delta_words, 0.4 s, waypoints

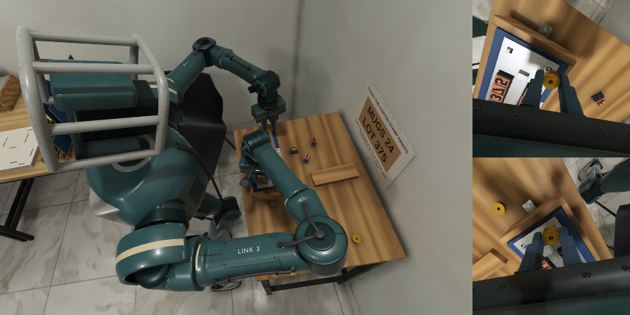R -20 744 382, 1 100 0, -97 0 25, 25. L 22 743 602, 0 100 0, 92 0 39, 23. Base. Camera 856, -12 84 54, 99 14 0

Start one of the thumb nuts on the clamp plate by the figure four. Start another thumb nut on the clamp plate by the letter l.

R left 4 down 8 away 2 ccw 1 close 10 L left 3 down 9 near 1 ccw 3 close 10
